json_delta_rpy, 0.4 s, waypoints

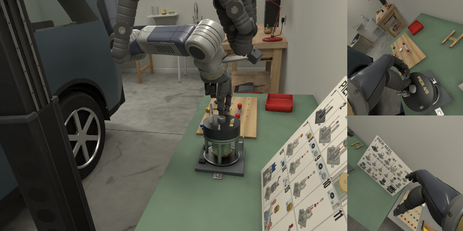R 368 -393 1248, 0 0 -100, 100 0 0, 96, tips 15 -12 123, 21 106 124, 4 106 125, -13 107 122, -28 104 102. L 449 17 995, 0 0 -100, -27 -96 -1, 16, tips 14 -30 124, 25 -61 126, 6 -62 125, -10 -43 56, -22 -42 51. Base. Camera 389 -649 1288, -11 90 -42, 99 8 -8

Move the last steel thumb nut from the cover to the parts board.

{"right": {"position": {"x": 0.5, "y": -0.5, "z": -0.4}, "rotation": {"roll": 0.1, "pitch": 0.1, "yaw": 0.0}}, "left": {"position": {"x": 0.6, "y": -0.4, "z": 2.6}, "rotation": {"roll": -0.1, "pitch": 0.3, "yaw": 9.5}, "grip": 0.01, "thumb": {"thumb_x": 3.2, "thumb_y": -16.2, "thumb_z": -4.9}, "index": {"index_x": -2.1, "index_y": 9.5, "index_z": -3.1}, "middle": {"middle_x": -0.2, "middle_y": 6.3, "middle_z": -2.4}, "ring": {"ring_x": -0.1, "ring_y": -0.3, "ring_z": -0.2}, "little": {"little_x": 0.4, "little_y": 0.0, "little_z": 0.0}}}
